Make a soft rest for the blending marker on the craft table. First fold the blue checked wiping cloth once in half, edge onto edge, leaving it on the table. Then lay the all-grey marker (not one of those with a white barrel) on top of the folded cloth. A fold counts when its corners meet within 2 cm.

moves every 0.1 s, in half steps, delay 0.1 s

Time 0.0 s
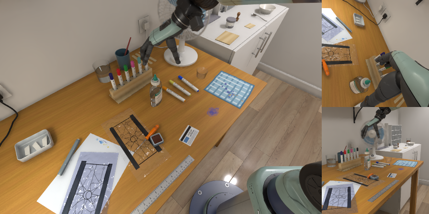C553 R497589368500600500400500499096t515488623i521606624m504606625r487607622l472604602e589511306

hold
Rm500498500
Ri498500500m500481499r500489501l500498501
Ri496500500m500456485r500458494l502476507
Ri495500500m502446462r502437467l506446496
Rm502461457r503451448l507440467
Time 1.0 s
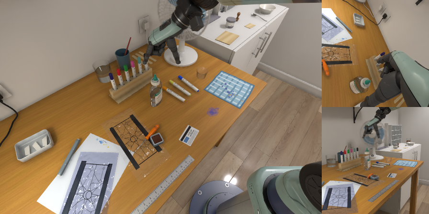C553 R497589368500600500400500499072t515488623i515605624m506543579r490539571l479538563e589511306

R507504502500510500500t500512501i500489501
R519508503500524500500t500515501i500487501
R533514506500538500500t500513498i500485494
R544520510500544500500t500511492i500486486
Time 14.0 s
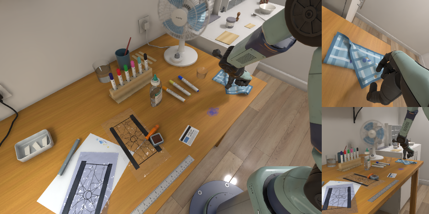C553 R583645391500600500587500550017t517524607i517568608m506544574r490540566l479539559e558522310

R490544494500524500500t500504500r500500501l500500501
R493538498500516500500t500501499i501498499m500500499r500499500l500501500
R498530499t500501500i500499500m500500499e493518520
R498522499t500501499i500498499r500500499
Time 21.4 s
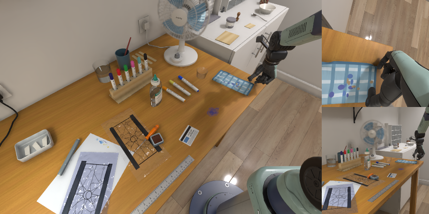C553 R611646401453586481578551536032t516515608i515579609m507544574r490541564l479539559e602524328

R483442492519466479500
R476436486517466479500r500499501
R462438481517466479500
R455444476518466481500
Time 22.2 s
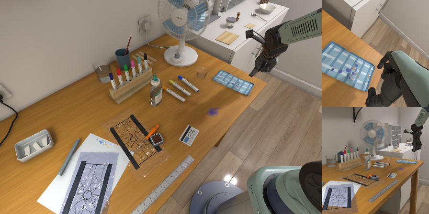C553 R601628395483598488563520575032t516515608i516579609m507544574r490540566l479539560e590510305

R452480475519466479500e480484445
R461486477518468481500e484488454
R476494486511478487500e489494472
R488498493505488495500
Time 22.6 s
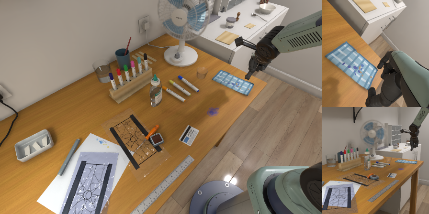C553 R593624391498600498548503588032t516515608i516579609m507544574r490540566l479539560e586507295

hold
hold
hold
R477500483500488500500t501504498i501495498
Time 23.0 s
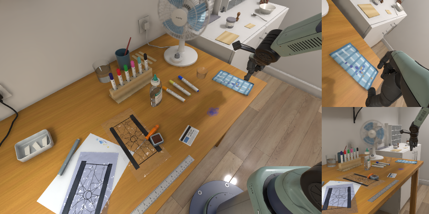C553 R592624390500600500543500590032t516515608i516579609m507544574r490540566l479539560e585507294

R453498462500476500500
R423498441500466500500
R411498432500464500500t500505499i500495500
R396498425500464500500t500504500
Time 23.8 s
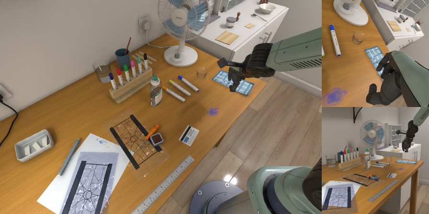C553 R567623371500600501511499599021t517522606i517571608m507544574r490540566l479539560e589504279

R385502428498466500500t500501500i500498500
R381502431500466500500t500501500i499501500m500500501r500500501
R382502433500464500500i500501500
R380502433498464500500
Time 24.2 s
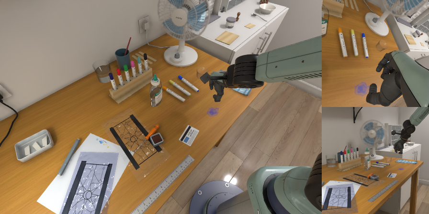C553 R546623358501600500489500599019t517523606i517569607m506544574r490541566l479539560e590503276

R380502435499464502500i500501500
R379504438499464502500
R378504440500464502500
R376506443500464500500e461508524
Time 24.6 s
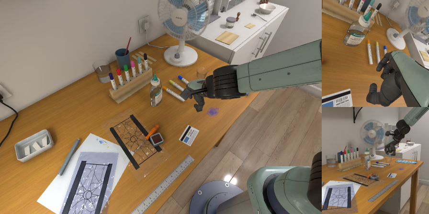C553 R525624347500600500468500595019t517523606i517571607m506544574r490540566l479539560e586504276

R375506445500466500500
R375506447498466500500
R373508448499464502500
R374508450499464502500
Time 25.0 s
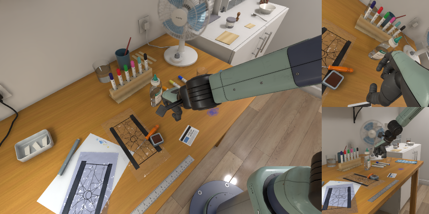C553 R503625337501600500448500585019t517523606i517571607m506544574r490540566l479539560e578505281

R372510452500464502500
R373510456500464500500
R372512458500464500500
R373514462500464500500e434538550
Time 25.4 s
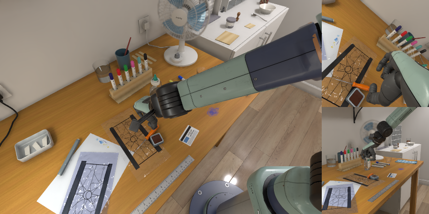C553 R480626328500600500430500572019t517523606i517571607m506544574r490540566l479539560e567509286

R371514463500466502500e433544554
R371516465500466502500
R369516465500464502500
R370520469499464502500
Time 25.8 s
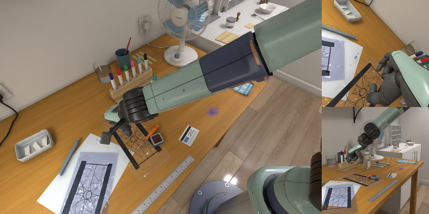C553 R457629321501600500417500555019t517523606i517571607m506544574r490540566l479539560e555517295

R368520469499464502500
R376520476500466502500
R387518477500466500500
R405516483500464500500
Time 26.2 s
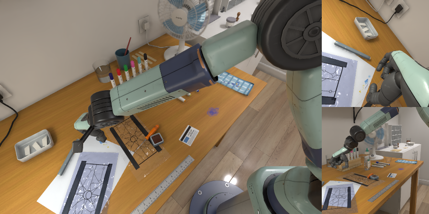C553 R434632315500600500407500535019t517523606i517571607m506544574r490540566l479539560e542530306

R424514486498466500500
R453510493500476502500
hold
hold
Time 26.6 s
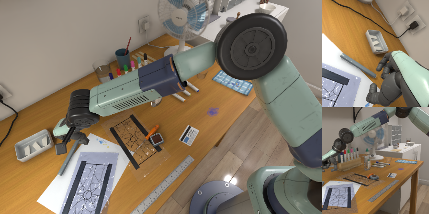C553 R420635312501600500401501516019t517523606i517571607m506544574r490540566l479539560e534543315

hold
hold
R488512495e490514502
R477524489500502500500
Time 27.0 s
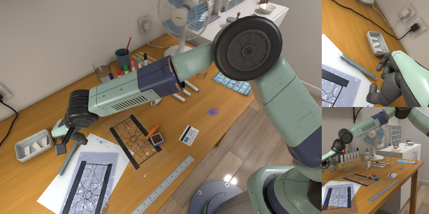C553 R419635312500600500401500515019t517523606i517571607m506544574r490540566l479539560e534544315

R465544482
R460554481500504500500
R460566481
R465568482
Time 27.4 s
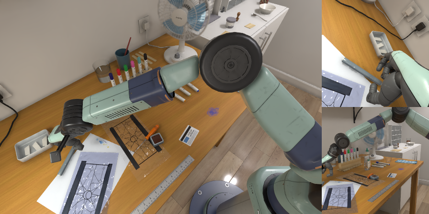C553 R412644309501600500401501517019t517523606i517571607m506544574r490540566l479539560e526552312

R476564487
R486554493500502502500
R493540498
R496528499
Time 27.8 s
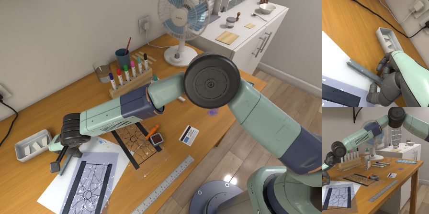C553 R409654307500600500402500517019t517523606i517571607m506544574r490540566l479539560e522557310

hold
R500508500
hold
hold
Rt501504500i501495500
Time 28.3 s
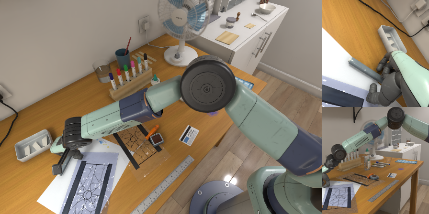C553 R409656307500600500402500518019t517523606i517571607m506544574r490540566l479539560e521559309

hold
Ri500495500
Rt500502500i500496500
Rt500502500i500496500
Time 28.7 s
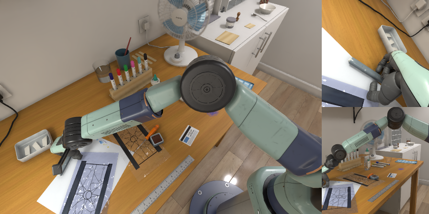C553 R409656307500600500402500518013t517527606i518565607m506544574r490540566l479539560e521559309

Rt500502500i500495500
Rt500503500i500495500
Rt500504500i500495500
Rt500504500i500495500
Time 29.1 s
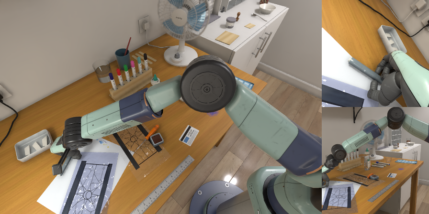C553 R409656307500600500402500518007t517530606i518560608m506544574r490540566l479539560e521559309

Rt500501500i500499500
Rt501501499i501497498m500500499r500500499l500500499
Rt501505497i501495496m500500497r500500497l500500498
Rt501507497i501493496l500500497
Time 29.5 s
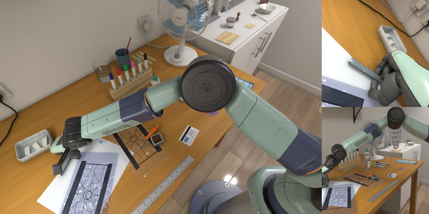C553 R409656307500600500402500518005t518532606i519558608m506544574r490540566l479539559e521559309

Rt500506497m500500497r500500497
R502490500t500506497i501492497m500500497r500500497l501500497
R502472501m500500497r500500497
R509448502m500500497r500500497l501501498
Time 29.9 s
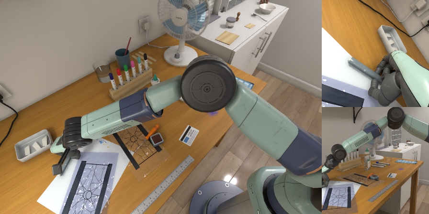C553 R409656307500600500402500518003t518534606i518558608m506544570r490540562l479539556e521559309

R519428503m500500497r500500497l500500498e532456512
R540414504500504500500
R566410510500512498500i502491495m500500497r500501498l500501498
R590416514500524498500
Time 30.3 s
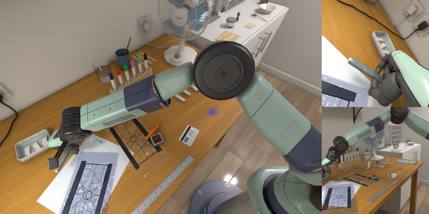C553 R413643308500600500402499519003t518534606i518558608m507544566r491540559l479539553e526552311

R608430518500532498500
R618446519500536500500t500505498m500501498r499501499l500501499
R625460522500536500500
R628470523500538500500e578416441
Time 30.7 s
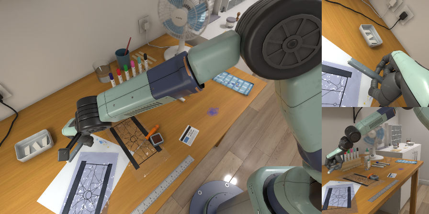C553 R432631311500600500407500537003t518534606i519558608m507545563r490541557l479541552e539532304

R628478525500538498500r500501499l500501499
R629484527500538498500
R631488529500538498500
R632492531500538498500
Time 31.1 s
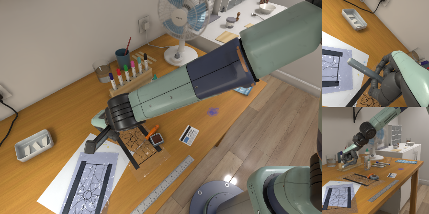C553 R455627316499600500418500557003t518534606i519558608m507545563r490542556l478542551e553518293

R630494533500538498500
R629496535500536498500
R627496538501538498500
R626498542501538498500
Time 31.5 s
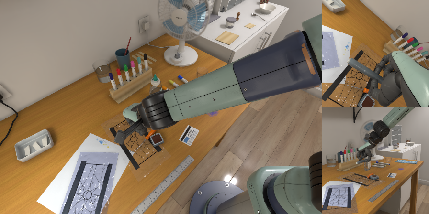C553 R478626322499600500433500574003t518534606i519558608m507545563r490542556l478542551e565510284

R625498545500538498500
R624500551500538498500
R623498553500536500500
R620500558502536500500
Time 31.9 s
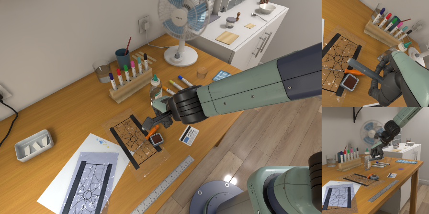C553 R500625330500600500452500588003t517534606i519558608m507545563r490542556l478542551e576506279

R617500561500538500500
R614502566500538498500
R613502570500538498500
R610502575500536498500
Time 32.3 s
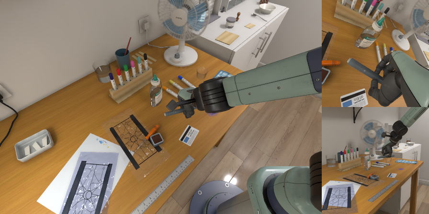C553 R521625341499600500474500596003t517534606i519558608m507545563r490542556l478542551e583504276

R608502578500538498500
R604502583502538500500e504502517
R602504585502538500500
R599506588502536500500
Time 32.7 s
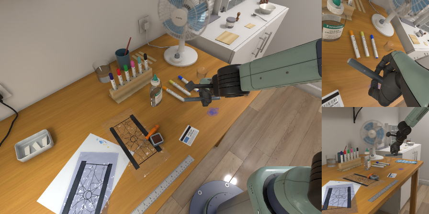C553 R540626355500600500496500600003t517534606i519558608m507545563r490542556l478542551e585504277

R597506589500538500500
R595508591500538498500
R596508593500538498500
R594512596501536498500
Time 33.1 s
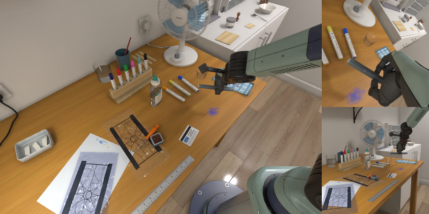C553 R557627371500600499519501598003t517534606i519558608m507545563r490542556l478542551e583505283

R592516594502536500500
R590522595502538500500
R588530595500538500500
R584540594500538500500
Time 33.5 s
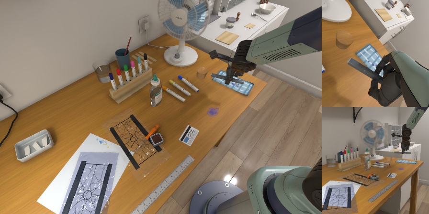C553 R573630388500600500541500591003t517534606i519558608m507545563r490542556l478542551e578509295

R581552591500538500500e476550601
R572564581502532500500e478556600
R558574568502522500500
R541578549502512500500
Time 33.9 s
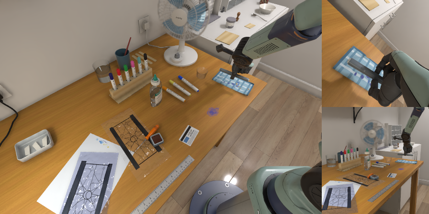C553 R587640404500600499560501580003t517534606i519558608m507545563r490542556l478542551e573517312

R526574530
R515562517
R504546507
R501528504
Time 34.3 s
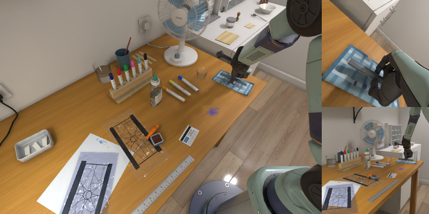C553 R592652409500600500563500578003t517534606i519558608m507545563r490542556l478542551e569526325

hold
hold
hold
Rt501504498i501493496r500501500
Rt500501500i500498499
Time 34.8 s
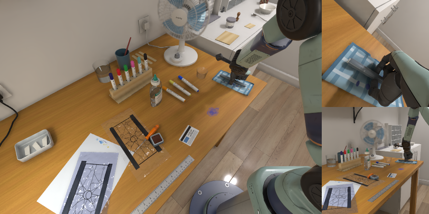C553 R592655410500600500563500578003t517534606i519558608m507545563r490542556l478542551e566529327

Rt500499500i500501500r500499500
Rt500497500i500503500r500499500
Rt500495500i500504499
Rt499489500i499512499m500499505r500499504l500498504
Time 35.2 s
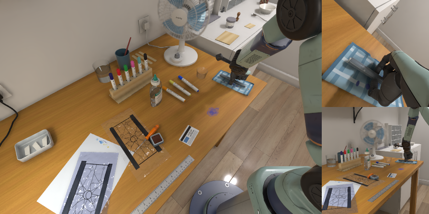C553 R592655410500600500563500578006t518532606i518560608m507545563r490542556l478542551e566529327

Rt499493500i499510500m500499506l500499503
Ri499505500m500500506r500499507l501498506
R500498500m500500506l500499503
R500488498m500500505r500500504l500500503
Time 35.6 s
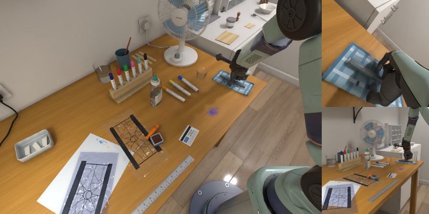C553 R592655410500600500563500578020t517523606i517571608m507544569r490541561l478540555e566529327

R500472498l500500502
R500450494m500500502r500500502
R499432488
R496412476l500500501
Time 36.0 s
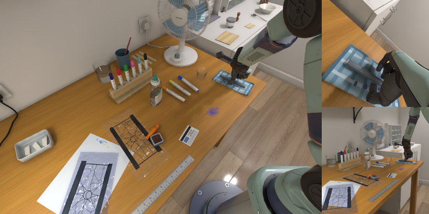C553 R592651409500600500563500578019t517523606i517570608m507544574r490540565l478540558e568526324

R493400465e549436424
R492400452e550438413
R493408446
R493426446
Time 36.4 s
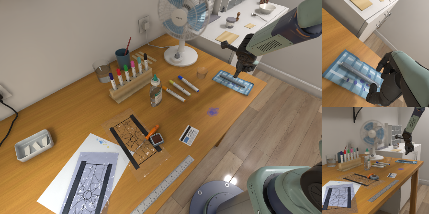C553 R591634404500600501563500578019t517523606i517570608m507544574r490540566l478540559e576516312

R495442454
R496466470
R498484486
hold
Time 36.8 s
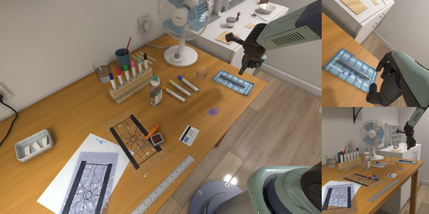C553 R590623395500600500563500578019t517523606i517570608m507544574r490540566l478540559e581509299

hold
hold
hold
hold
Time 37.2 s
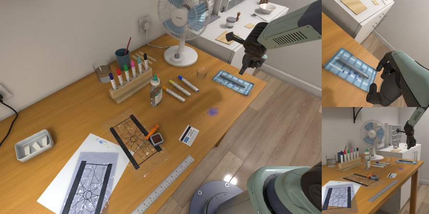C553 R590622395500600500563500578019t517523606i517570608m507544574r490540566l478540559e582509299

hold
hold
hold
hold
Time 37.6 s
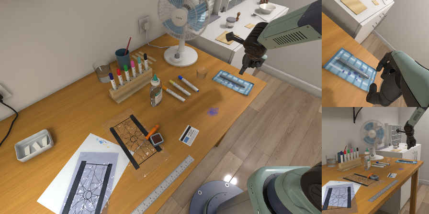C553 R590622395500600500563500578019t517523606i517570608m507544574r490540566l478540559e582509299

done
